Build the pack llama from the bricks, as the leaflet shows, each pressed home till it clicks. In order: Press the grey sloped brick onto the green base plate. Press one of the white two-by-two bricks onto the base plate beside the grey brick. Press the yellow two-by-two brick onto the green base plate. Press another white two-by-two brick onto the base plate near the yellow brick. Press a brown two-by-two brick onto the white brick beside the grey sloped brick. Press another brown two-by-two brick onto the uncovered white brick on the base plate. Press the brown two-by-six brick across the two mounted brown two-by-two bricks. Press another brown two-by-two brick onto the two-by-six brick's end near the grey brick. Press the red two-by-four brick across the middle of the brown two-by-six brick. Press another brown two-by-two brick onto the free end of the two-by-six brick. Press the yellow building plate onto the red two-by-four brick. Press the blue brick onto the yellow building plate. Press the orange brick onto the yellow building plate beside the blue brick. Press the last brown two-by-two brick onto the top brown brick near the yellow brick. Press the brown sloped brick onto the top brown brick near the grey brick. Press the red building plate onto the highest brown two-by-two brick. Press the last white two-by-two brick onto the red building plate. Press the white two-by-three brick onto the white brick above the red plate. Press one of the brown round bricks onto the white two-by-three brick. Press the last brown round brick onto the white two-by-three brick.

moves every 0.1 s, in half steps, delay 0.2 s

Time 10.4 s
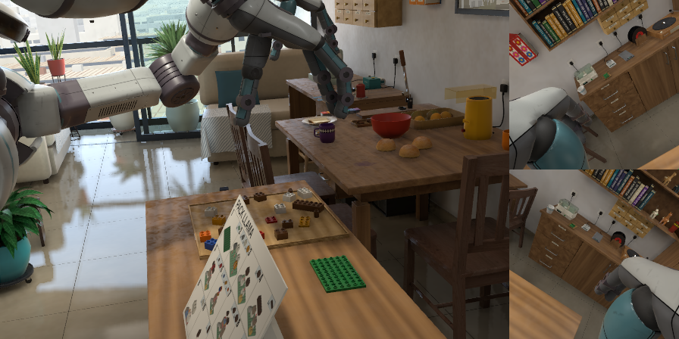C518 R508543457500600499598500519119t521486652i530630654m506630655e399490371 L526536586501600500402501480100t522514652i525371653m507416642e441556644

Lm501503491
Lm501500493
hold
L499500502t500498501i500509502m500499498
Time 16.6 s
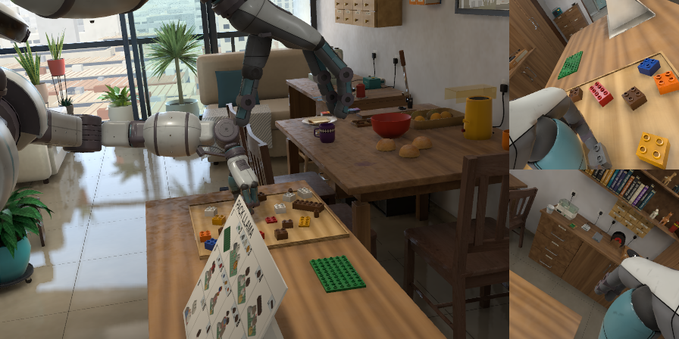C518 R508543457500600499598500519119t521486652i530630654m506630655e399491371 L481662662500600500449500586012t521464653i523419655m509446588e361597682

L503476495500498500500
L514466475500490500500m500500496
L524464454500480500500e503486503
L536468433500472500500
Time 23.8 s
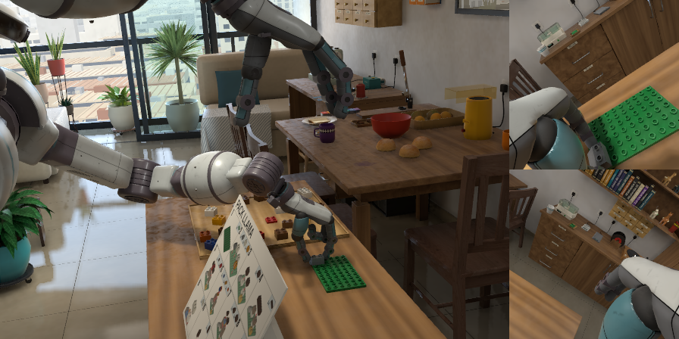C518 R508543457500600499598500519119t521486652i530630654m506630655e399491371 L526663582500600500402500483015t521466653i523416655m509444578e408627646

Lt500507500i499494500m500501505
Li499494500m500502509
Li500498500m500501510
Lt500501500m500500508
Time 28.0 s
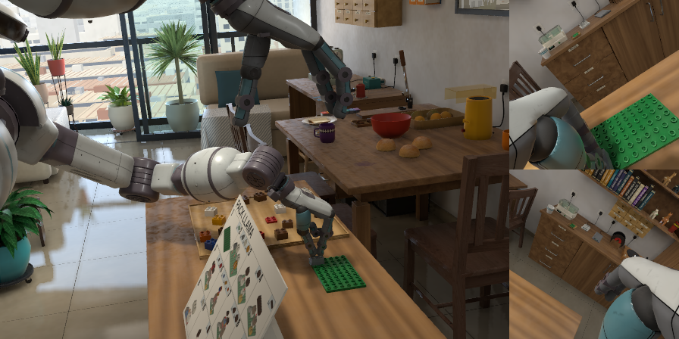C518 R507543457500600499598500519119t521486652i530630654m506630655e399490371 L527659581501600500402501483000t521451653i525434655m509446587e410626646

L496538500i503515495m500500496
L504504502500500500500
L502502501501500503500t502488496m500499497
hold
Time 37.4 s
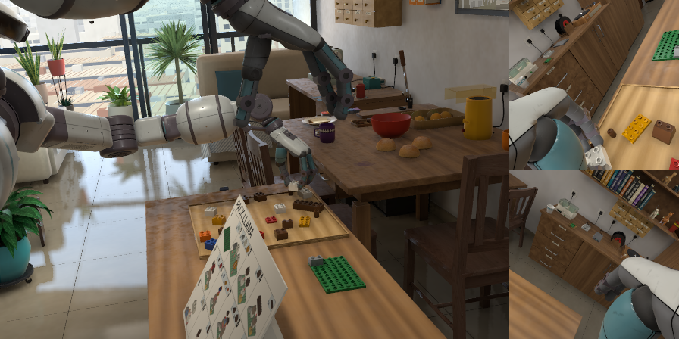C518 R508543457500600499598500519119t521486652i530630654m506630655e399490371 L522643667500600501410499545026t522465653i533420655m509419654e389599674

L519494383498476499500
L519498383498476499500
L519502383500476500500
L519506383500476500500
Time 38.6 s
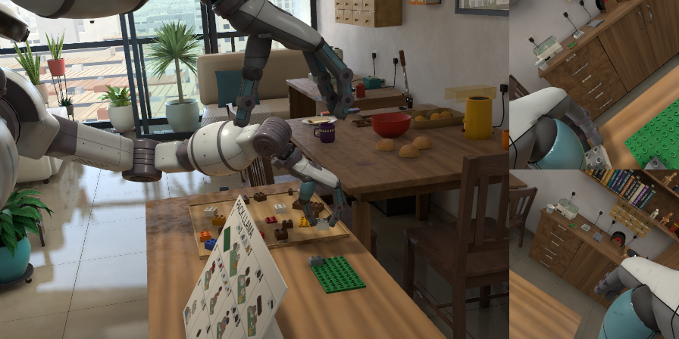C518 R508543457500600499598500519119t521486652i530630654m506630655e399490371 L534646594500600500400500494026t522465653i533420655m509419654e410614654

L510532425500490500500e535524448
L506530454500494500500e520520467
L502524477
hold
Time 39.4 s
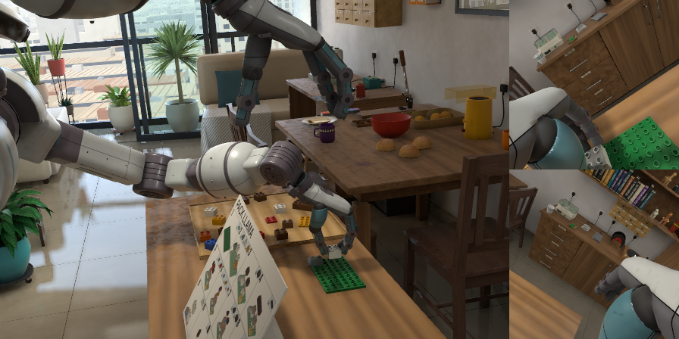C518 R508543457500600499598500519119t521486652i530630654m506630655e399491371 L537655574500600500401500484026t522465653i533420655m509419654e421622640

L496502498501498498500
L493504497503496497500
L491508496
L495510496501498498500
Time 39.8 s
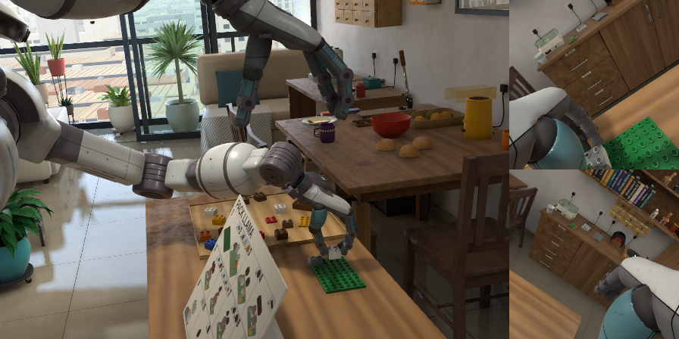C518 R508543457500600499598500519119t521486652i530630654m506630655e399491371 L536655574500600501401500483026t522465653i533420655m509419654e420622639

L498512499
L500512500
L501512503
L500512500
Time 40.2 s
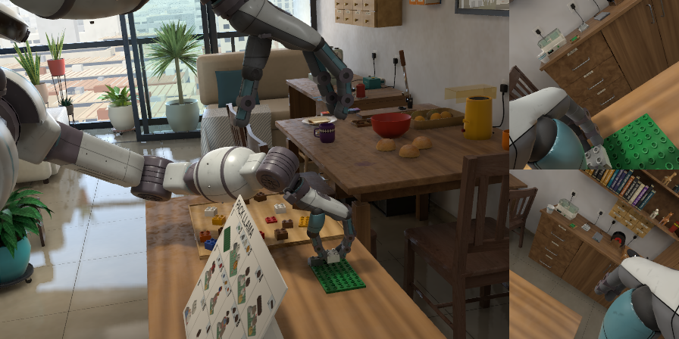C518 R508543457500600499598500519119t521486652i530630654m506630655e399491371 L536657573501600502402502482026t522465653i533420655m509419654e420624639

L500512500
L498512499
L497512501
L497510503
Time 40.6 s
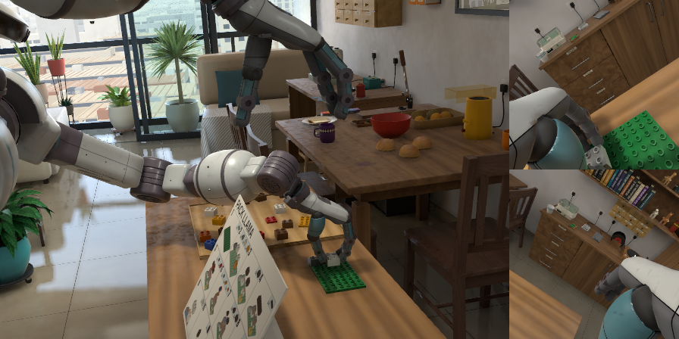C518 R508543457500600499598500519119t521486652i530630654m506630655e399491371 L536660574501600502402502482026t522465653i533420655m509419654e419625639

L500510504
L501510503
L498512499
L498516499
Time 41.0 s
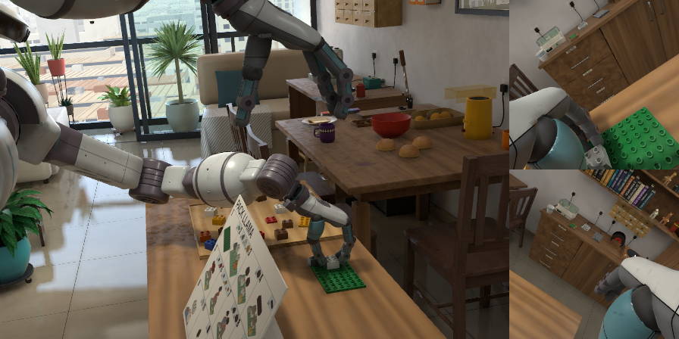C518 R508543457500600499598500519119t521486652i530630654m506630655e399491371 L535662574501600501402502482026t522466653i533420655m509419654e418626639

L497520501
L497522501
L496524500
hold
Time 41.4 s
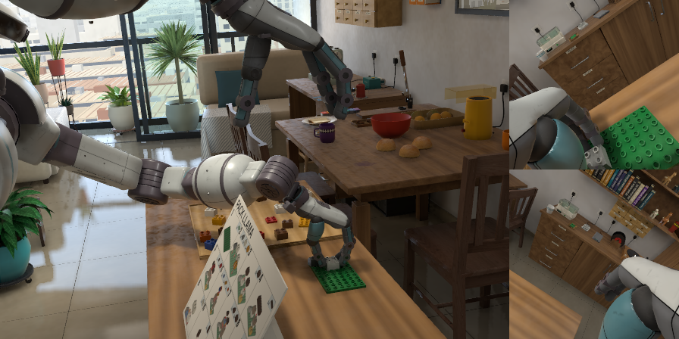C518 R507543457500600499598500519119t521486652i530630654m506630655e399491371 L535663574502600502402502482026t522465653i533420655m509419654e418626639

L502502501500500500500
hold
hold
hold
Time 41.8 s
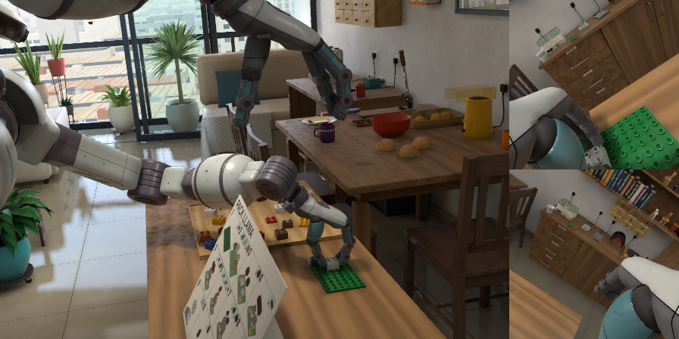C518 R507543457500600499598500519119t521486652i530630654m506630655e399491371 L535662574502600501402503482026t522465653i533420655m509419654e417626639

hold
hold
L498502499501500503500t502476493i499513496m499512496
Lt501489498i499506499m500505499
Lt500501500i499500500m501500500
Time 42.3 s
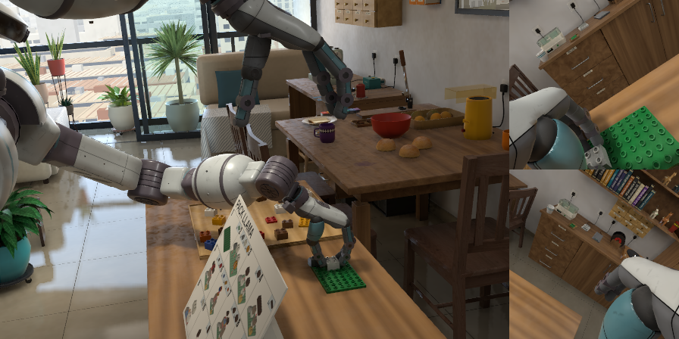C518 R507543457500600499598500519119t521486652i530630654m506630655e399491371 L535662574503600501402503482026t522465653i533420655m509419654e417626639

Li500499500m500499500
L500502500i500499500
L500498500t500500499i500499500m499499500
L500488500t500501500i500498500m500498500
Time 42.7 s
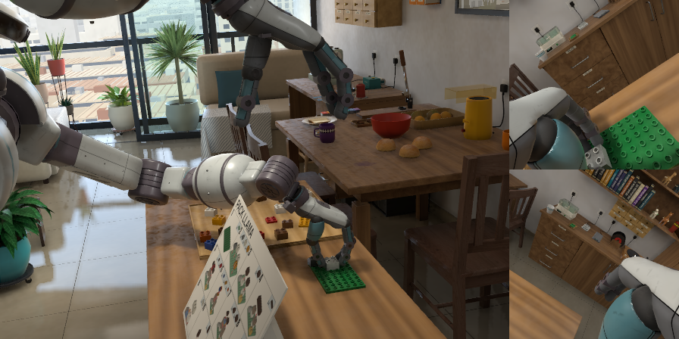C518 R508543457500600499598500519119t521486652i530630654m506630655e399491371 L535662574502600502402502482030t521468653i533418655m509418655e418626639

L499474502500502500500t500505500i500493500m500494500
L490454511500504500500t500509500i500491499m500492499
L477438525500506500500t500506501i500494500m500494500
L459436545500510500500t500503500
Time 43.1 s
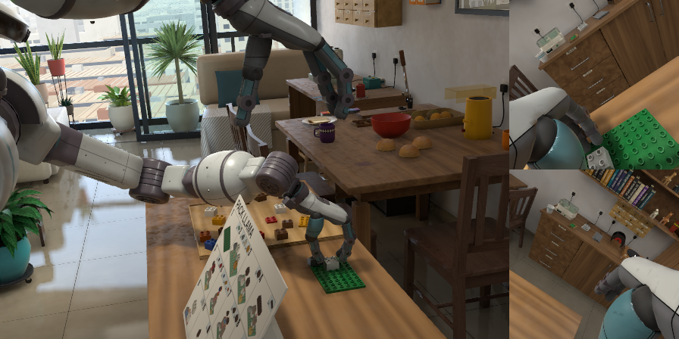C518 R508543457500600499598500519119t521486652i530630654m506630655e399491371 L535660574501600502402502482034t521469653i533415655m509415655e418625639

L444444564499512502500e449464571
L433458577499514502500e432462581
R499500502 L430468580499514502500e421464580
L427480581499516502500e412466576
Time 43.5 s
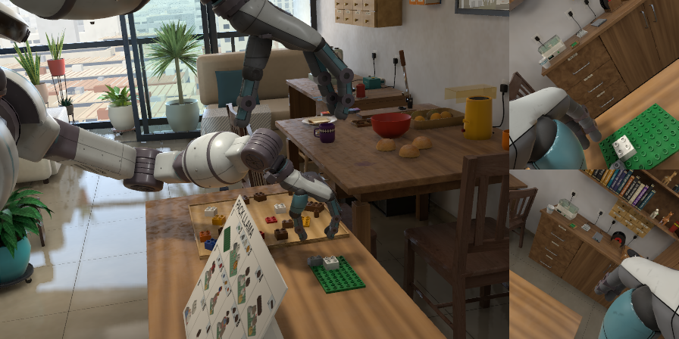C518 R508543457500600499598500519119t521486652i530630654m506630655e399491371 L526646584502600502401502490046t521475653i533409655m509409655e412620649

L429486582499516502500e406462574
L428490584499516502500e401456571
L426496583499516502500e399452566
L426498585497516501500e395446561
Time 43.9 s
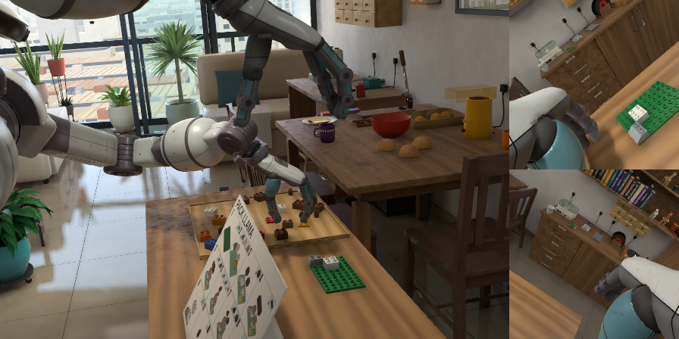C518 R508543457500600499598500519119t521486652i530630654m506630655e399491371 L513642599502600502400502500046t521475653i533409655m509409655e394612665

L426502585497516503500e395440555
L426506583498514504500e395432551
L426508583499514502500
L428510584499516502500
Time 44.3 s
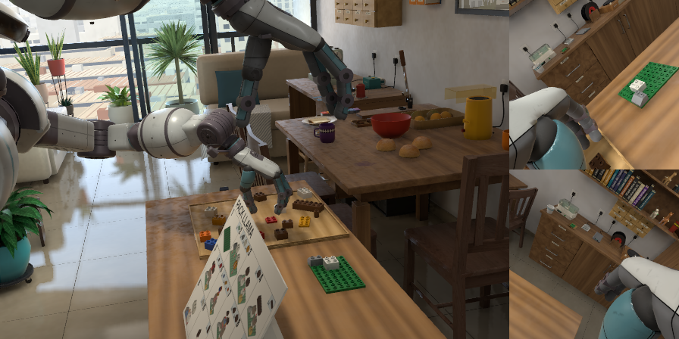C518 R508543457500600499598500519119t521486652i530630654m506630655e399491371 L495642618501600501401501513046t521475653i533409655m509409655e373601678

L428512584499516502500
L429516582499514502500
L427520581497514501500
L431522578497512501500
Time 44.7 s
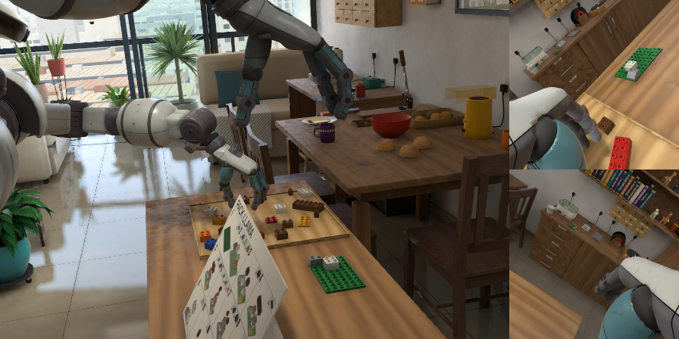C518 R508543457500600499598500519119t521486652i530630654m506630655e399491371 L480644635501600501403500524046t521475653i533409655m509409655e352585686

L434526575499510502500
L444530564499508502500
L457530551499506502500
L475526530500504500500
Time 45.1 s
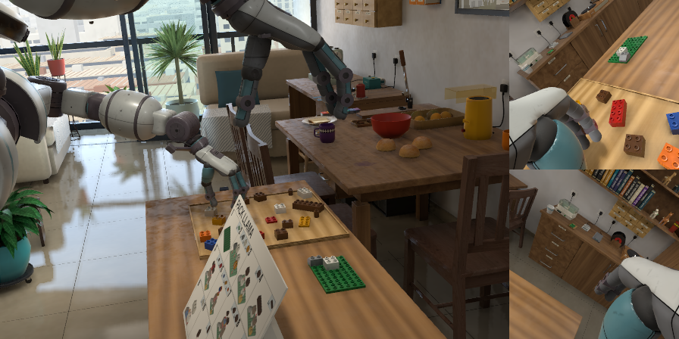C518 R507543457500600499598500519119t521486652i530630654m506630655e399491371 L467648650501600500405500531046t521475653i533409655m509409655e337567688

L486522516
hold
hold
hold
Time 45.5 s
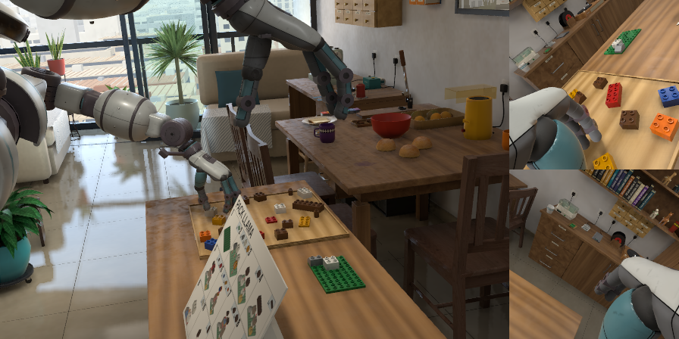C518 R508543457500600499598500519119t521486652i530630654m506630655e399491371 L461654657501600500406501534046t521475653i533409655m509409655e333561688

hold
L502508501
L503518503
L503530503
L503536503
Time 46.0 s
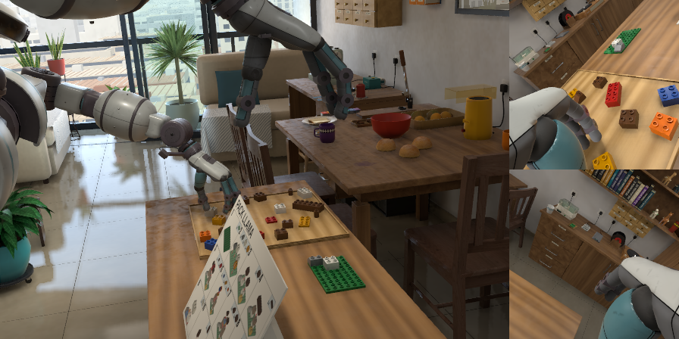C518 R508543457500600499598500519119t521486652i530630654m506630655e399490371 L461654657500600500406500534046t521475653i533409655m509409655e333561688

L502532501
L500520500
L500510500
hold
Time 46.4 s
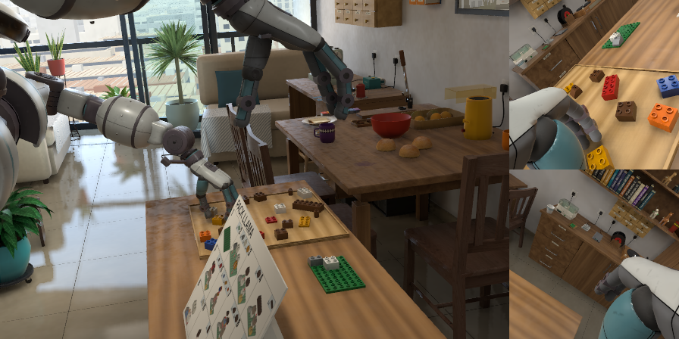C518 R508543457500600499598500519119t521486652i530630654m506630655e399491371 L461661658500600500406500534046t521475653i533409655m509409655e334565688

hold
hold
L498498499t500497501i500505500m500504500
Lt500495501i500506500m500505500
Lt500495500i500506500m500505500
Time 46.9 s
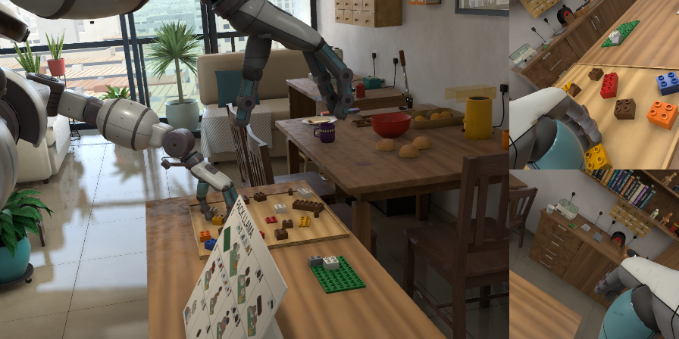C518 R508543457500600499598500519119t521486652i530630654m506630655e399491371 L461662658500600500406500534046t521475653i533409655m509409655e334565688

Lt500494500i500506500m500505500
Lt500495500i500506500m500505500
Lt500496500i500507500m500505500
Lt500500499i500502500m500505500
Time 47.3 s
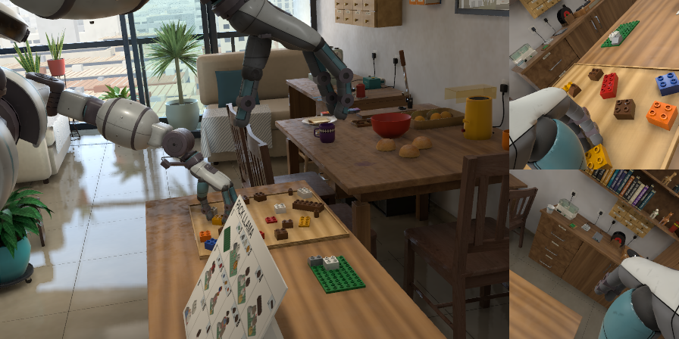C518 R508543457500600499598500519119t521486652i530630654m506630655e399491371 L461662658500600500406500534032t521469653i533417655m509416655e334565688

Lt500494499i500504499m500502499
L500500500t501483496i499508497m500505497
Lt502473493i498512496m500509496
Lt503472491i498513495m499512495
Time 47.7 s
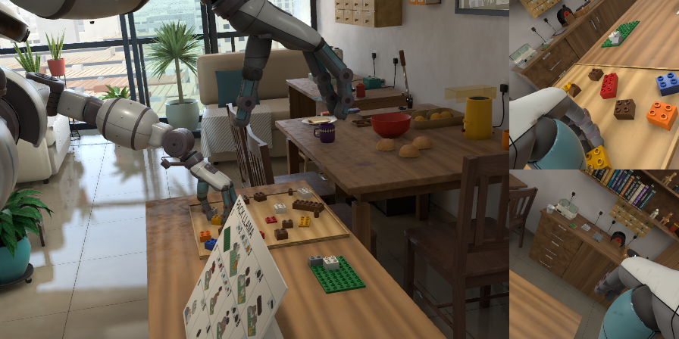C518 R508543457500600499598500519119t521486652i530630654m506630655e399491371 L461662658500600500406500534028t521468653i534421655m509419655e334565688

Li498514495
L500498500
L500488500i498515496m500513495
L503476495
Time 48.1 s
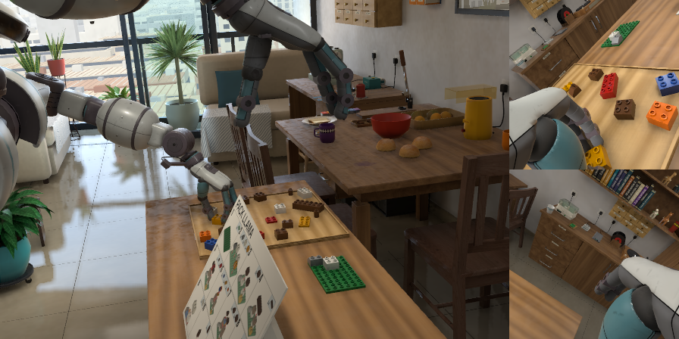C518 R508543457500600499598500519119t521486652i530630654m506630655e399491371 L461662658500600500406500534026t521466653i533420654m508419654e334565688

L515460478500506500500
L527450460500512500500
L543452436499518502500
L553464419499522502500
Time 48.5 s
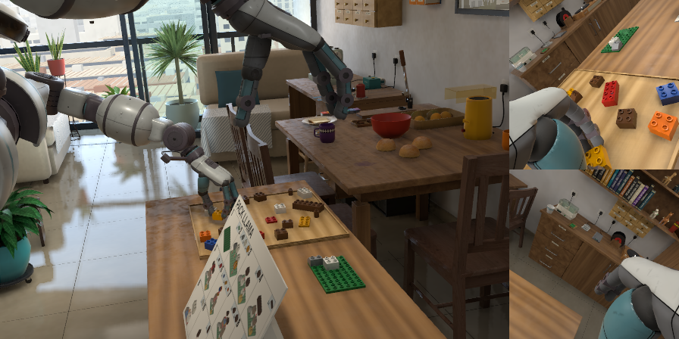C518 R507543457500600499598500519119t521486652i530630654m506630655e399490371 L463656655500600500407500537026t521466653i533420655m509419654e334564688

L559472411500524500500e567578493
L560478409500524500500
L559482406500524500500
L559488406500524500500
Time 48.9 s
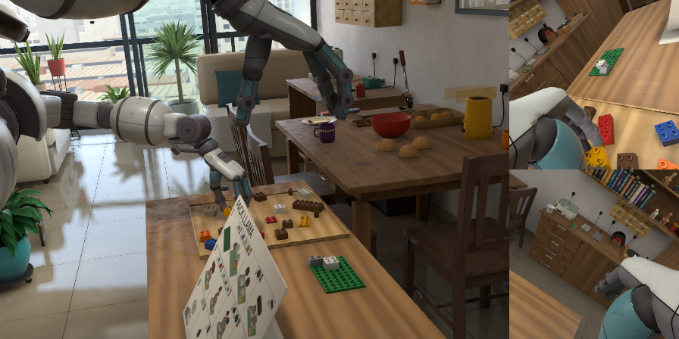C518 R508543457500600499598500519119t521486652i530630654m506630655e399490371 L474648638500600500414500551026t521466653i533420655m509419654e344577687

L558488408500526500500
L560492409500528500500
L561494407500528500500
L562498405500526500500
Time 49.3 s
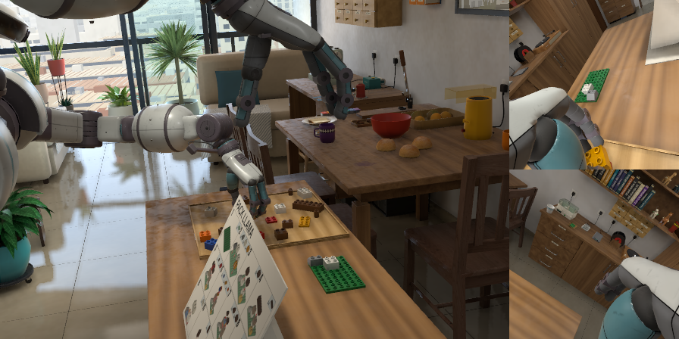C518 R508543457500600499598500519119t521486652i530630654m506630655e399490371 L486646619499600500425499566026t521466653i533420655m509419654e362594683

L559498406500526500500t504473492e601540452
L559500406498526499500e599532449
L559502406499526497500
L559504406501526498500
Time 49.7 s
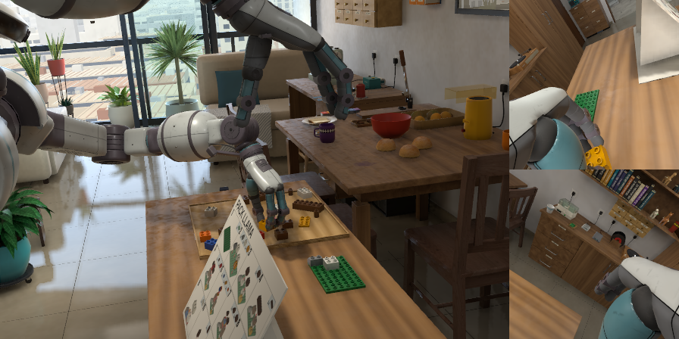C518 R508543457500600499598500519119t521486652i530630654m506630655e399490371 L499645599499600501439499579026t521466653i533420655m509419654e384605673

L558504408500526500500
L559506406500526500500
L559512406500524500500
L561512407501524498500
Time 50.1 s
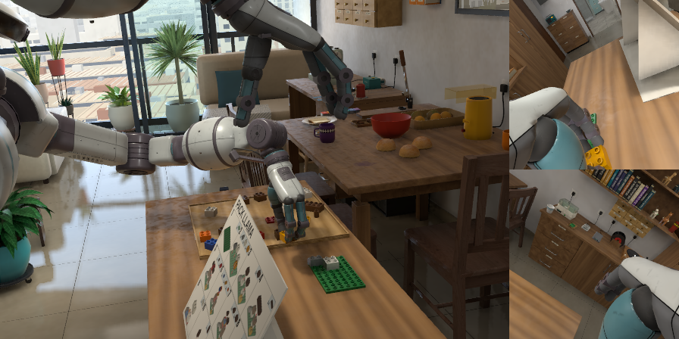C518 R508543457500600499598500519119t521486652i530630654m506630655e399490371 L510646582499600500453499588026t521466653i533420655m509419654e405611660

L557516410501522498500e582504423
L556520413501520498500e575500424
L545524426498516499500
L536526442498510499500
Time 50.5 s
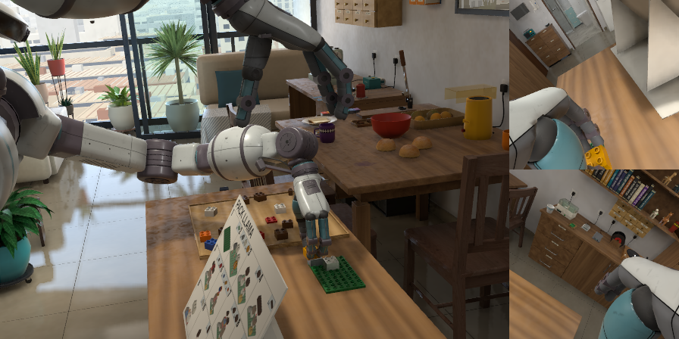C518 R508543457500600499598500519119t521486652i530630654m506630655e399490371 L522649562499600501469499595026t521466653i533420655m509419654e423613644

L522524466
L510518483501502498500
L502510496
hold
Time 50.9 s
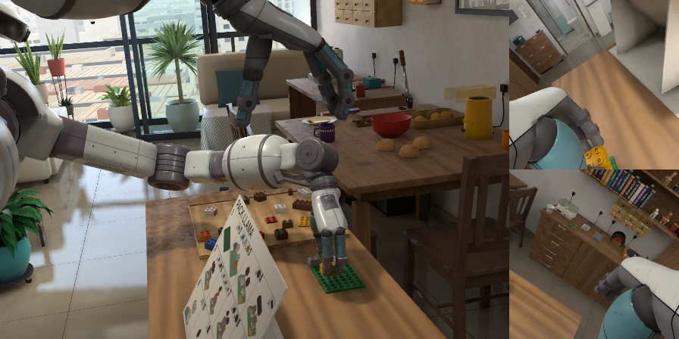C518 R508543457500600499598500519119t521486652i530630654m506630655e399490371 L530654550499600501477499597026t521466653i533420655m509419654e433614632

hold
hold
L500502500
L499504502497500501500
L498506504497502501500
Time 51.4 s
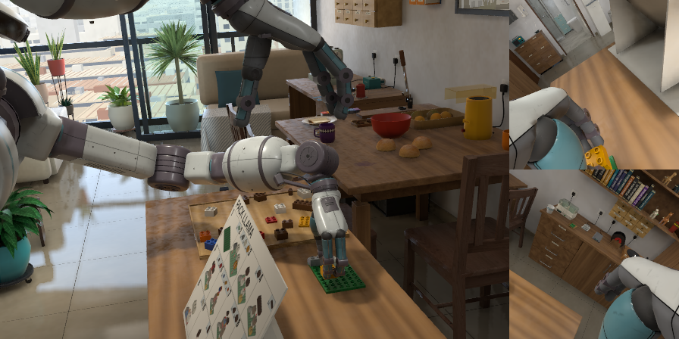C518 R508543457500600499598500519119t521486652i530630654m506630655e399490371 L530655549500600501478499598026t522466653i533420655m509419654e433615631

L499508502
L500510500
L500512500
L500512500
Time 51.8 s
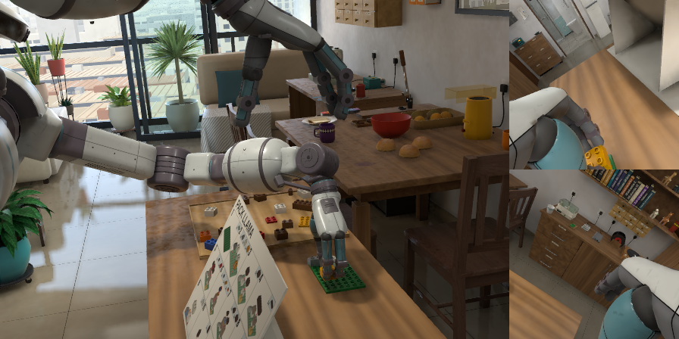C518 R508543457500600499598500519119t521486652i530630654m506630655e399491371 L530656550499600500479500598026t521466653i533420655m509419654e433615631

L501512498
L501512498
L500512500
L503512499
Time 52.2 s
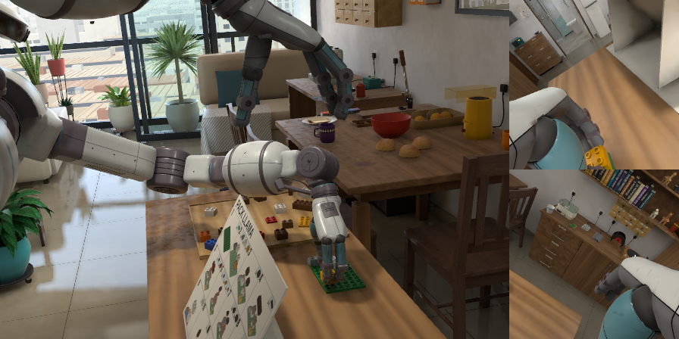C518 R508543457500600499598500519119t521486652i530630654m506630655e399490371 L530659550499600500479500598026t522466653i533420655m509419654e432616630

L503512497
L503510497
L501510498
L500510500
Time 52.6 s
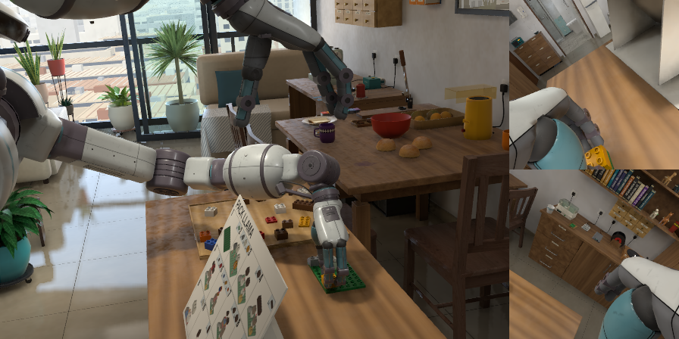C518 R508543457500600499598500519119t521486652i530630654m506630655e399490371 L531661549499600500479500598026t521466653i533420655m509419654e432617630

L497514501
L497518501
L497522501
L499524502
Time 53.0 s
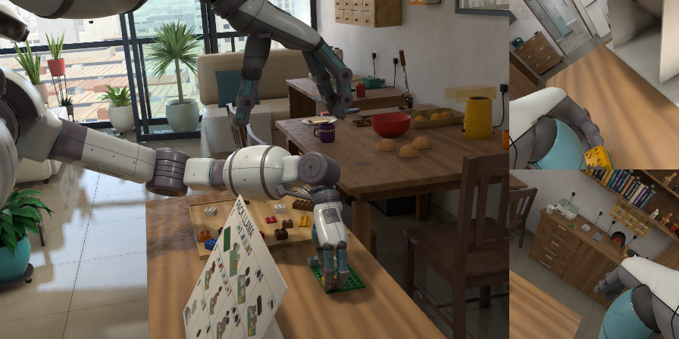C518 R507543457500600499598500519119t521486652i530630654m506630655e399490371 L531662549499600500479500598026t521466653i533421655m509419654e432618629

L497526503
L502502501500500500500
L502502501
L502502501
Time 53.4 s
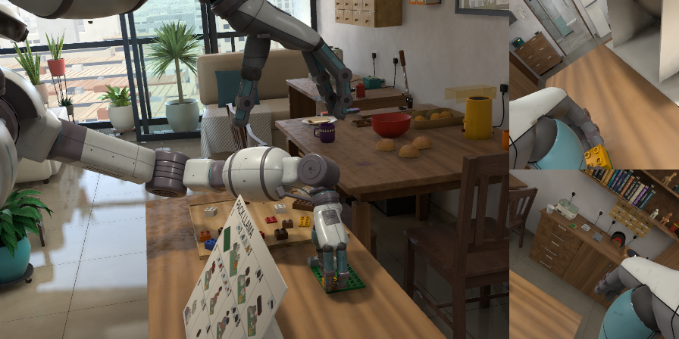C518 R507543457500600499598500519119t521486652i530630654m506630655e399490371 L531663549500600499479501598026t521466653i533421655m509419654e432618629

hold
hold
R500500500
Lt502478494i499512497m499510497
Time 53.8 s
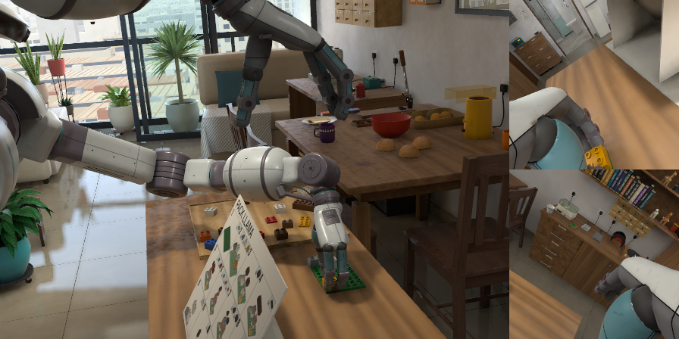C518 R508543457500600499598500519119t521486652i530630654m506630655e399491371 L531663549500600499479501598026t521466653i533421655m509419654e432618629

L499502502499500502500t501492498i500504499m500504499
Lt500501500i499500500m500500499
Li499499500m500499500
L500500500
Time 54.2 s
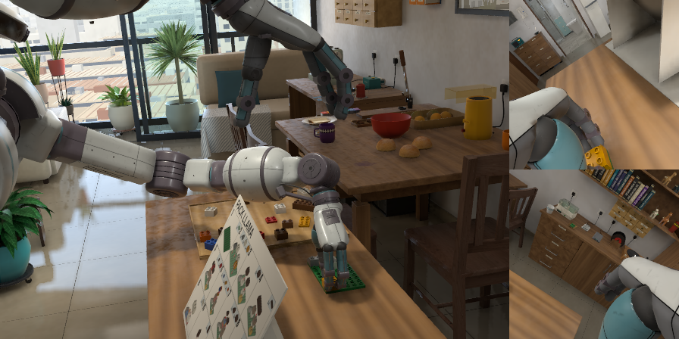C518 R508543457500600499598500519119t521486652i530630654m506630655e399491371 L531663549499600499479501598027t521466653i534420655m509419654e432618629

Lt500501500i500499500m500499500
L500498500t500502500i500498500m500498500
L500490500t500506500i500492500m500493500
L499476502t500508500i500490499m500491500
L497456516t500505500i500493499m500494500
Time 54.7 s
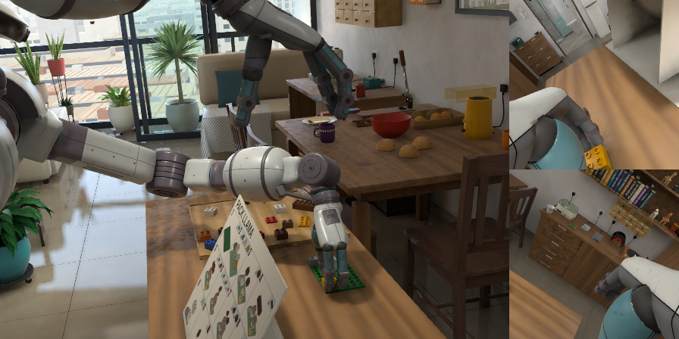C518 R508543457500600499598500519119t521486652i530630654m506630655e399491371 L531662549499600499479501598033t521470653i533417655m510416654e432618629

L494440532
L490436559500502500500
L486444584
L484458601500502500500e469472558
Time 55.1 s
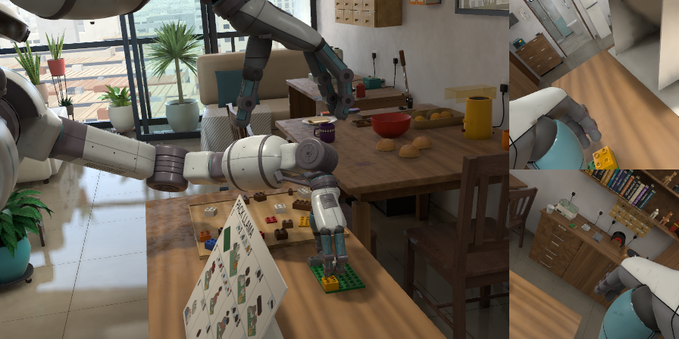C518 R508543457500600499598500519119t521486652i530630654m506630655e399491371 L530652553499600499479501598047t521475653i533409654m510409654e432615632

L483470604e465474557
L482478606502502501500e464478554
L482484606e462482549
L481490608502502501500e462484544
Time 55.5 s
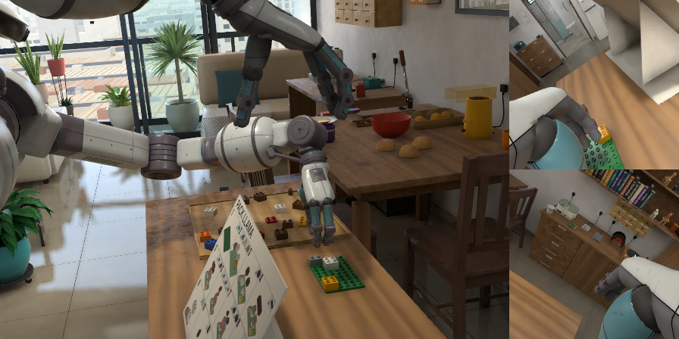C518 R508543457500600499598500519119t521486652i530630654m506630655e399490371 L526644574500600499480501598047t521476653i533409654m510409654e426610643

L481490608500502500500e463482542
L481498608
L481500608499502502500
L483500609502502501500
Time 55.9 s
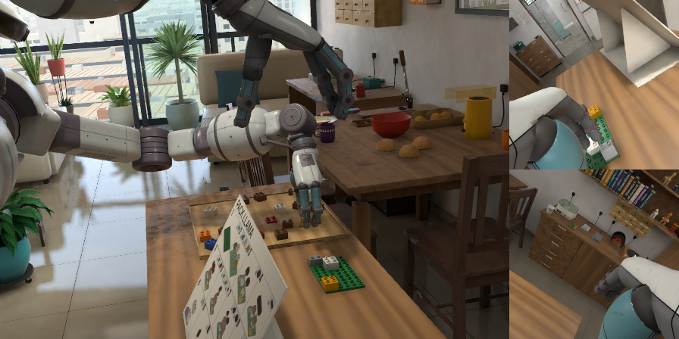C518 R508543457500600499598500519119t521486652i530630654m506630655e399490371 L522641597500600500482500598047t521476653i533409654m510409654e418606653

L483502609502502501500
L481506608502502501500e471482529
L481508608e474480528
L481512608502502501500e476482524
